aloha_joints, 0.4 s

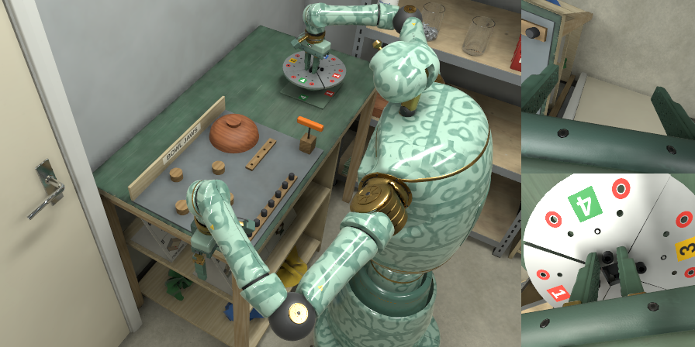R joints 124 73 -114 95 129 -105 161, 485 -459 115, 0 -1 -100, 96 -30 0, 22. L joints 65 75 -33 113 151 -149 95, 422 420 169, -1 0 -100, -1 100 0, 110. Torso joints 246. Base. Camera 74 994 1178, 26 -63 -74, -92 -40 2
[1.130, 1.314, -0.571, 1.968, 2.634, -2.601, 1.650, 1.00, 2.171, 1.278, -1.996, 1.666, 2.248, -1.831, 2.809, 0.20, 0.246, 0.000, 0.000, 0.000]

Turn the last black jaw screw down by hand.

[1.130, 1.313, -0.572, 1.968, 2.634, -2.601, 1.650, 1.00, 2.136, 1.284, -1.953, 1.667, 2.245, -1.844, 2.159, 0.20, 0.246, 0.000, 0.000, 0.000]
